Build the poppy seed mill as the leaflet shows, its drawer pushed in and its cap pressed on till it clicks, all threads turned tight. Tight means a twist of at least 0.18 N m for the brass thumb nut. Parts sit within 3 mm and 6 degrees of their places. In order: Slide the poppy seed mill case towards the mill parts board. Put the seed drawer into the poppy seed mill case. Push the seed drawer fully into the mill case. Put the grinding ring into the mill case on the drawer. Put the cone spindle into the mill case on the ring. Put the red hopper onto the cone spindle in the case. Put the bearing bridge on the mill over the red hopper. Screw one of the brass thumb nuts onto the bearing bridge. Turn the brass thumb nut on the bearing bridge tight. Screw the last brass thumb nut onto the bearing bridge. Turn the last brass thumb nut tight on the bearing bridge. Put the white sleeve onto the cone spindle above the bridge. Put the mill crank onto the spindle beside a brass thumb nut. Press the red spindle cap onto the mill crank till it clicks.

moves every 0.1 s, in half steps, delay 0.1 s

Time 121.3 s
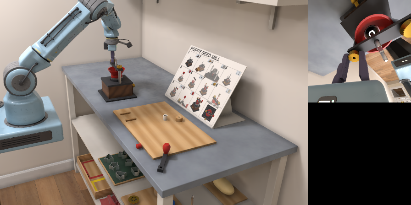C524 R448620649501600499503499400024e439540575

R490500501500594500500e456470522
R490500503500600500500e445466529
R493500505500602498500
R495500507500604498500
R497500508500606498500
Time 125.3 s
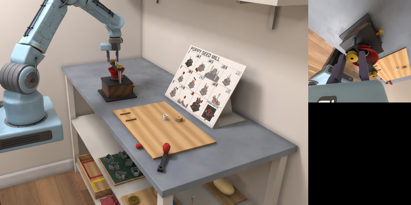C524 R451620653502600499599498512033e403532599

R493500511498392500500
R491500511498390500500
R489500509500390502500
R489500507500392502500
R487500506498392500500
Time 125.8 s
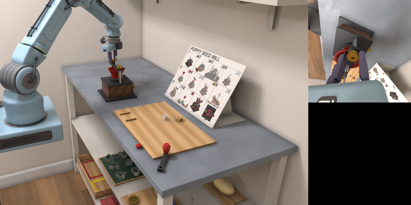C524 R449620656501600500541499591033e410532595

R484502502498394500500
R486502498500392500500
R487500496500392500500
R487498494498394502500
R489500491498392502500
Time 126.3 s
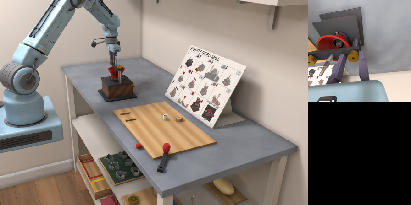C524 R445620655501600500443501582033e416531590

R492500487500392500500e529500472
R494500487500392500500
R496500486500392502500
R498500486500392502500
R502500486500390500500
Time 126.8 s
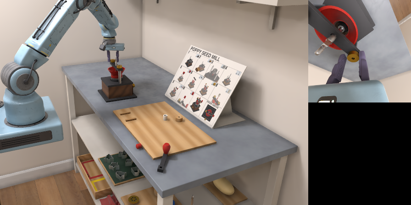C524 R444621652501600500400501494033e423532584

R506500487500392500500
R507500489500396502500
R509500489500400502500
R511500493500398500500
R511500495500402500500
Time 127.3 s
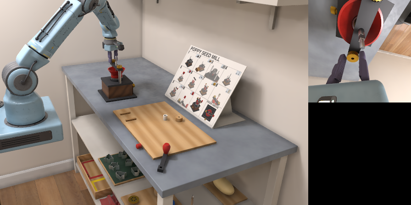C524 R446620649501600499452500412033e430533578

R512500497500410500500
R510500501500436500500
R505500505500472500467
R499500506
R498500502500500500500
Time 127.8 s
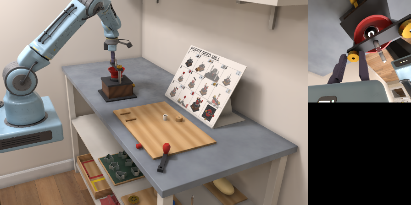C524 R448620649501600499507499400027e435536576

R500500500
hold
hold
R496500501500536500500
R492500501500574500500
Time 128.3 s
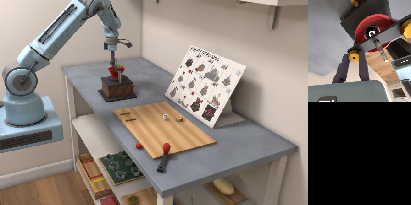C524 R448620649501600499504499400024e435536577

R490500503500594500500e483490510
R490500503500602500500
R493500505500604500500
R493502507500606500500
R495502509500604498500
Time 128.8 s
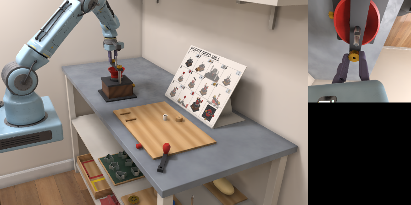C524 R445620650501600500423500437024e429533580

R497502510500608498500
R501502510500612498500
R503502510500610498500
R505502509500610498500
R507502509500608498500e480500519
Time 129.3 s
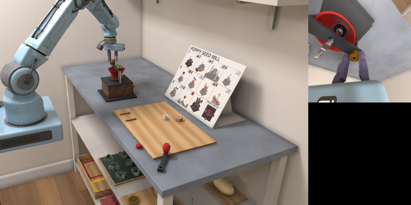C524 R444620653501600500406501534024e421531585

R509502507500610498500
R511502505500610498500
R512502502500610498500
R512502500500608498500
R514502498500610498500
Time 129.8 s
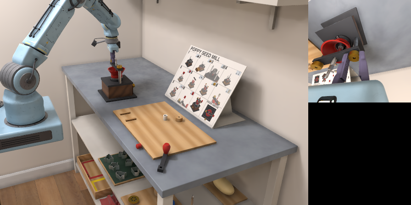C524 R447620655501600500481500598024e415531590

R514502496500610498500
R513502494500610498500
R511502493500608498500
R509502491500608498500
R509502489500608498500e479498511
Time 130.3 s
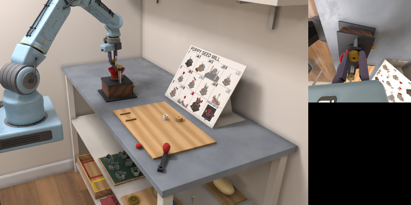C524 R449620654501600499576499565024e408531596

R506502487502606498500e479498509
R504502487502610498500
R502502488500602498500
R501500490500590498500
R501500494500558498500
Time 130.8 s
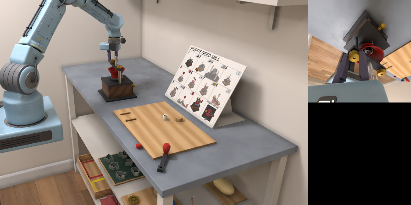C524 R450620652501600499596499472024e402532599

hold
hold
R502500500500500498510
R502500500500500498509
hold
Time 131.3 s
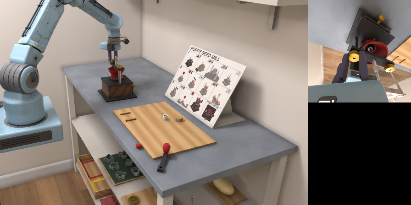C524 R450620651501600499589499455027e399532600

hold
hold
R504500498500494500500
R506500497500486500500
R506500503500460500500
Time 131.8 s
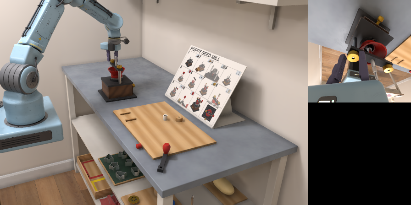C524 R451620651501600499591499458033e399532600

R503500510498428500500
R502502512498406500500
R498502514500394500500
R496500515500390500500
R494498513498388502500
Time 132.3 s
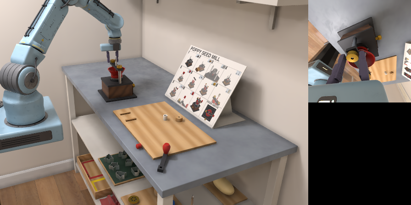C524 R451621654502600500594498535033e405532598

R491500511498388502500
R489502509500388500500
R485500506500386500500
R484500502498388500500
R486500500498388500500e528500478
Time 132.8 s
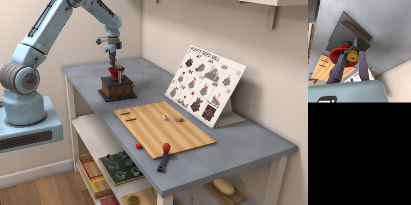C524 R448621656502600500514500599033e412532594

R486500498498386502500
R487500494500388502500
R487500492500386500500
R491500489500388500500
R492500487498386500500
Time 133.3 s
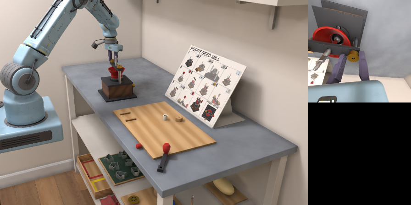C524 R444621655501600500419501559033e418531588

R496500486498388500500
R498500486500394502500
R502500486500396502500
R504500487500406500500
R503500494500438500500
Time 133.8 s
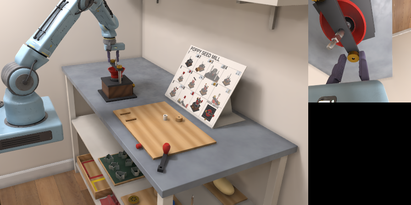C524 R444621651501600499408501461033e425532582

R506500499500476500467
hold
R502500502
hold
hold
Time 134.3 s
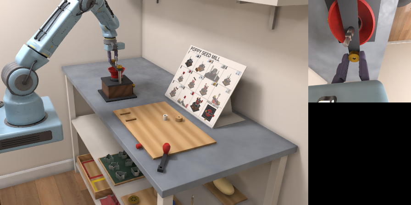C524 R445621650501600499417501444025e427533581

hold
hold
hold
R499500504500538500500
R497500508500578500500
R499500510500600500500
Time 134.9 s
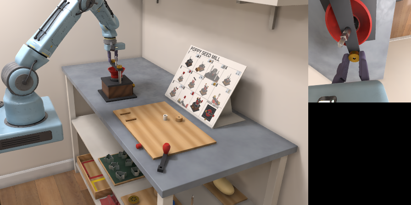C524 R445621651501600499408501462024e426532581

R502502512500608500500e480498519
R503502512500608498500e482498518
R505502511500610498500
R509502511502612498500
R511502509502614498500
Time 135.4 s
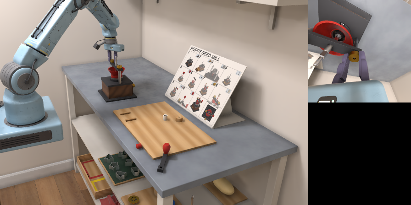C524 R445621654501600500419501559024e420531586

R513502506500612498500
R515502504500612498500
R516502500500614498500
R516502498500614498500
R515500494500616498500
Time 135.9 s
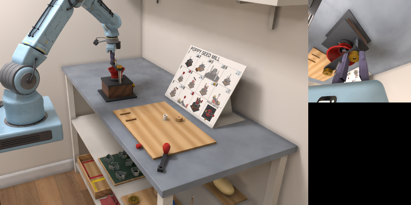C524 R447621655501600500514500599024e413531592

R515500492500614498500
R513500488500616498500
R510500487500616498500e477500511
R508500485500616498500
R506500485500616498500
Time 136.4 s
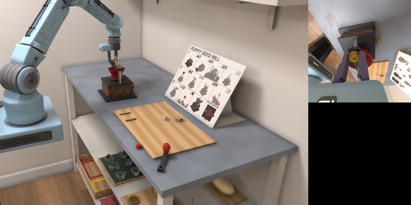C524 R450621654501600499594499534024e407532597

R502500486500610498500
R498500488500600498500
R499500494502562498500
R502500498502524498500
hold
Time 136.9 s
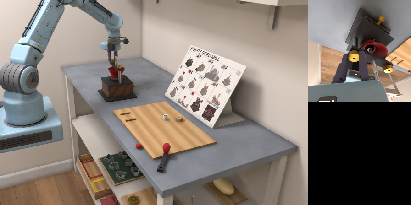C524 R450621651501600499590499457025e400532600

hold
R502500498500502500510
R502500498500502500509
hold
hold
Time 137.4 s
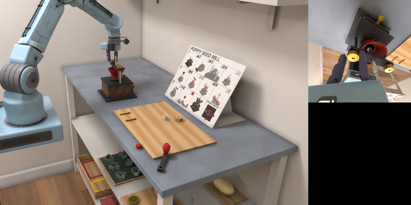C524 R450621651501600500590499456034e399532600

hold
hold
R502496500
R504486499
R507458493
R512434484
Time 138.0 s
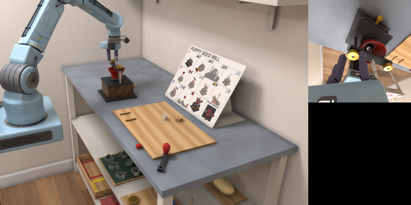C524 R451618651501600499590499456034e399531600

R531426458
R553440429498498500500
R567470409498496500500
R576498398500496500500
R577522395500496500500
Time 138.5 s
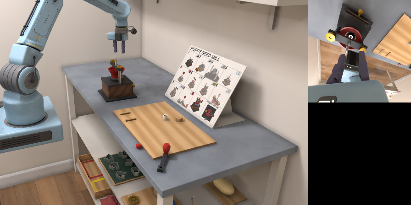C524 R463604634501600499590498457034e402524589

R577534395500496500495
R576542396500496500500
R574546398500496500500
R572550402500496500500e565518470
R572558402500496500500e570524467
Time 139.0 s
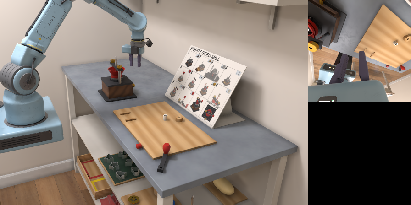C524 R485615606501600499592499461029e416525580

R570560402500496500500
R570562402500496500500
R571564404500496500500
R569566407500496500500
R567570409
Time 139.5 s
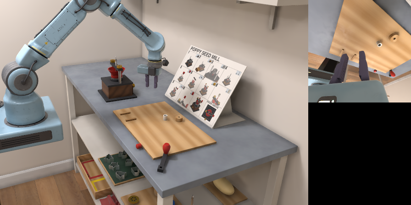C524 R504632579501600499593499465029e435534572

R560566418500498498500
R550562431
R538552447
R521536471
R509522489500500500500
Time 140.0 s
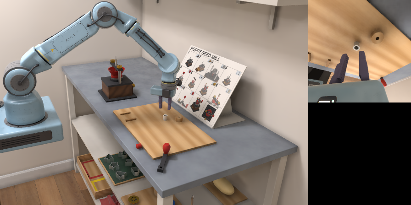C524 R518648561501600499594499466029e452548563

R502510500
hold
R500500500
hold
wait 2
R496510502500498500500
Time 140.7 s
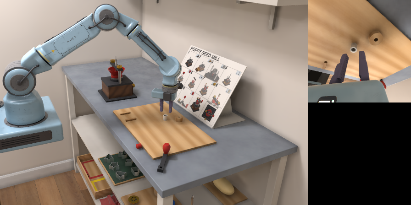C524 R519650560501600499594499466029e454550562

R494522503
R494530503500498502500
R496534501
R500528500
R500518500
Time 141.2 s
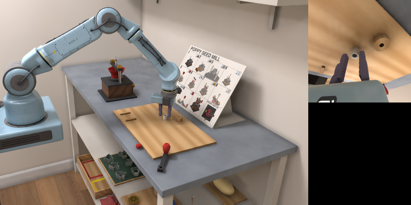C524 R518657561500600499594500467029e455553562

R498508500
hold
hold
R500500502500500500472
hold
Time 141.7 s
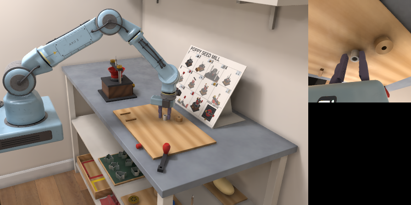C524 R518659561500600499594500467028e456555562

R498500500
hold
hold
hold
hold
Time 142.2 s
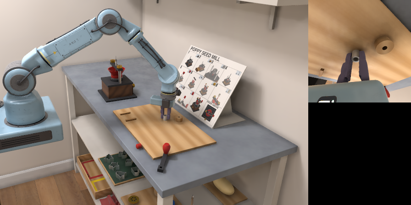C524 R518659561500600499594500467017e456555563

hold
R500486502
R495470507
R477454527
R460440553500498500500e454446522
R443432576500496500500
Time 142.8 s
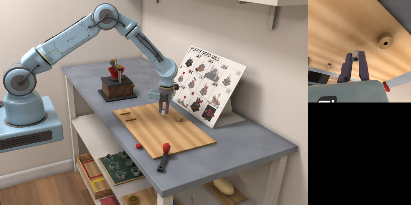C524 R514651565500600499595500467017e453550564

R432430587500494500500
R427432594500492500500
R425434596500490500500
R424434598500490500500
R425438596498490500500
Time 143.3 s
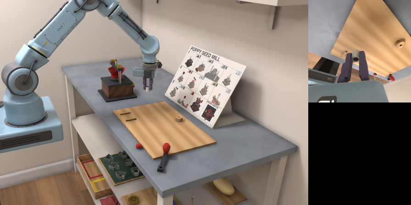C524 R495632589501600500597499474017e433534574

R427440596498488500500
R427440596500488500500
R424440600500488500500
R424442600500490500500e443478515
R426446598500492500500
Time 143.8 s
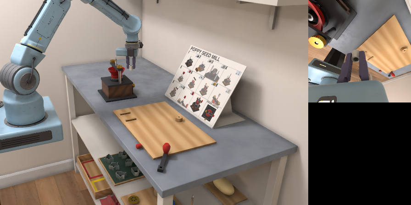C524 R474616616502600499599498485017e414524581

R427448596500492500500
R436462583
R448472567
R465486545
R481496525
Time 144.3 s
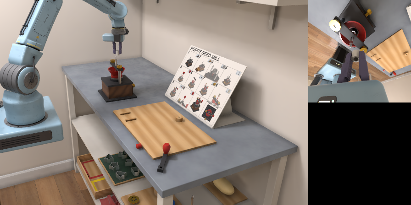C524 R456605637502600499599498489017e402522586

R491502511
hold
hold
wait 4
R500504502
R500510502502500502500
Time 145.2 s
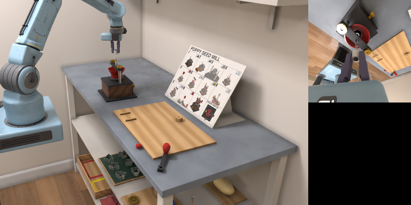C524 R455605639502600499599498489017e401522587

R500516500
R500518498
R500522500
R500524502
R502524500
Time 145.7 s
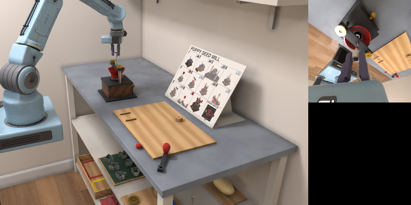C524 R455609640501600500599499489017e402523589

R500524500
R500526500
R500528500
R502526498
R500522498
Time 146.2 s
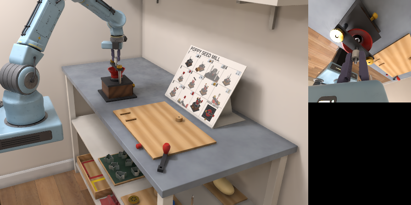C524 R455616640501600500599499489017e403526591

R500516500
R500510500
hold
hold
hold
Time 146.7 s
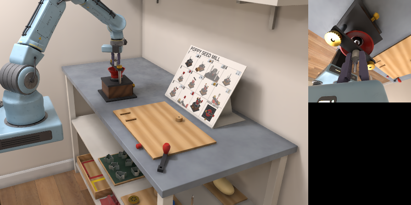C524 R455620640501600500599499489017e404527592

R502500500500500500510
R502500500500500500508
R500500500
hold
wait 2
R502496500
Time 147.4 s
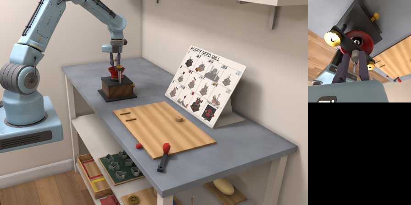C524 R455620640501600500599499489025e404527592

R504488499
R505470491
R507460477
R519472439
R532494401
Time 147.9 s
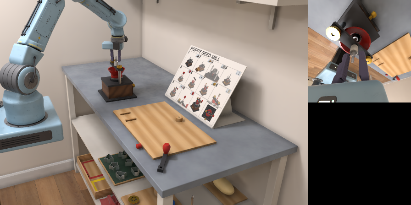C524 R456614637501600500599499489025e403524589

R537510378
R537518376502502500500
R537522376502502502500
R538522374502502502500
R539522376502504502500
